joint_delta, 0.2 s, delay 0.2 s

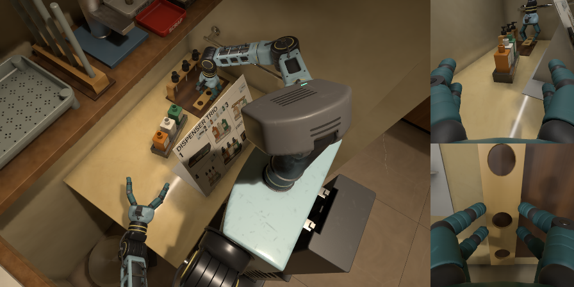R joints 64 62 -90 76 83 -64 17, 480 -424 71, 1 -1 -100, 100 -2 1, 39, tips 19 -27 130, 19 27 131, -19 27 131, -19 -28 131. L joints 5 58 -50 104 -4 31 122, 408 97 165, 44 -90 -7, -89 -43 -13, 112, tips 19 66 131, 19 -66 131, -19 -66 131, -19 66 131. Torso joints 808. Base. Camera 85 240 1099, 20 -40 -90, -85 -52 4

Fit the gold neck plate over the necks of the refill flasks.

R584519497701470396655485t500509498i500483495m500483495r500517495 L501500500500500499501500 B500500500
